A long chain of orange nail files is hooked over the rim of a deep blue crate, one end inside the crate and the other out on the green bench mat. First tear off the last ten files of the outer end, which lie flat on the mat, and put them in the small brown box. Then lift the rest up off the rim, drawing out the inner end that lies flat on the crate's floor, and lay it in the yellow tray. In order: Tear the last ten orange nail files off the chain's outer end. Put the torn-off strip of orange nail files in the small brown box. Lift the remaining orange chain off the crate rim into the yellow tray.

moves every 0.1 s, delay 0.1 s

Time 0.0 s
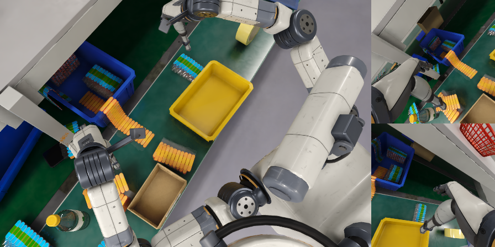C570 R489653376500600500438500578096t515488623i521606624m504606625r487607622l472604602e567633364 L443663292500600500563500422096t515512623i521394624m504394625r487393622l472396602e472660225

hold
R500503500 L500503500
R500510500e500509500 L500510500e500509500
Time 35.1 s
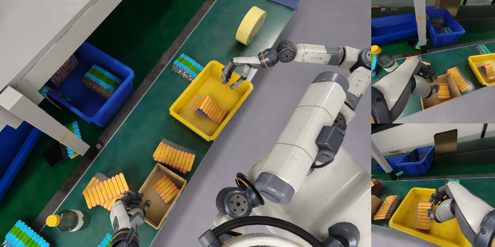C570 R537710369455567442421500561018t515530624i521563626m504564625r487564621l473566609e645678369 L466691261544578544584481449013t515468625i521439625m504439625r487439621l473437609e512685194

R502475502
R501486501
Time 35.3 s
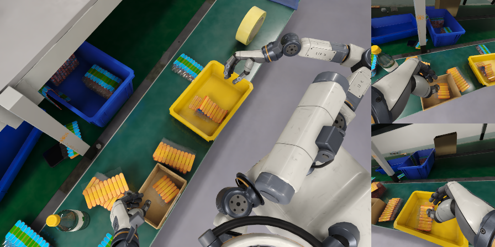C570 R538702370455567442421500561018t515530624i521563626m504564625r487564621l473566609e646677369 L466691261544578544584481449013t515468625i521439625m504439625r487439621l473437609e512685194

hold
R500499500
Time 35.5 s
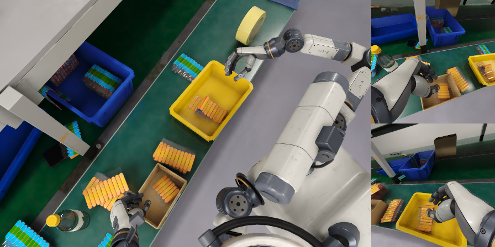C570 R538698370455567442421500561018t515530624i521563626m504564625r487564621l473566609e645677369 L466691261544578544584481449013t515468625i521439625m504439625r487439621l473437609e512685194

hold
hold
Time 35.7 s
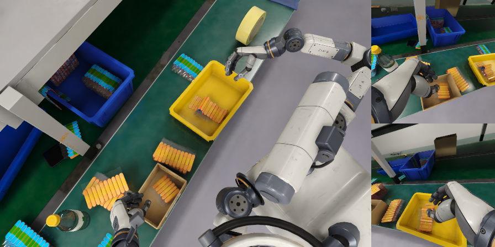C570 R538698370455567441421500561018t515530624i521563626m504564625r487564621l473566609e645677369 L466691261544578544584481449013t515468625i521439625m504439625r487439621l473437609e512685194

hold
hold
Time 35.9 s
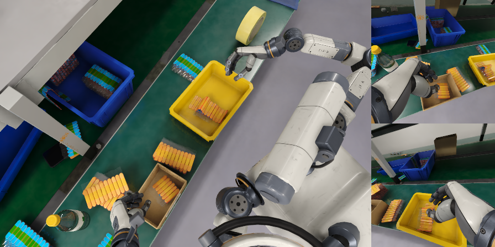C570 R538698370455567441421500561018t515530624i521563626m504564625r487564621l473566609e645677369 L466691261544578544584481449013t515468625i521439625m504439625r487439621l473437609e512685194

hold
hold
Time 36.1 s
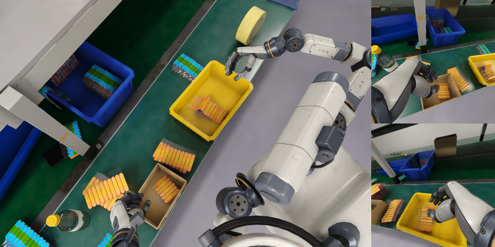C570 R538698370455567441421500561018t515530624i521563626m504564625r487564621l473566609e645677369 L466691261544578544584481449013t515468625i521439625m504439625r487439621l473437609e512685194

hold
hold
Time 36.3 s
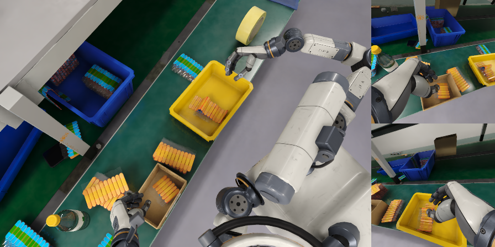C570 R538698370455567441421500561018t515530624i521563626m504564625r487564621l473566609e645677369 L466691261544578544584481449013t515468625i521439625m504439625r487439621l473437609e512685194

hold
hold
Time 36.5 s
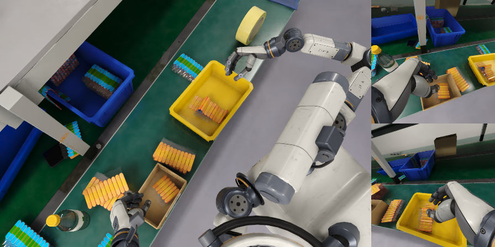C570 R538698370455567441421500561018t515530624i521563626m504564625r487564621l473566609e645677369 L466691261544578544584481449013t515468625i521439625m504439625r487439621l473437609e512685194

hold
hold
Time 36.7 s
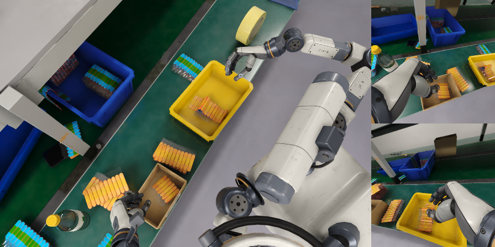C570 R538698370455567441421500561018t515530624i521563626m504564625r487564621l473566609e645677369 L466691261544578544584481449013t515468625i521439625m504439625r487439621l473437609e512685194

done
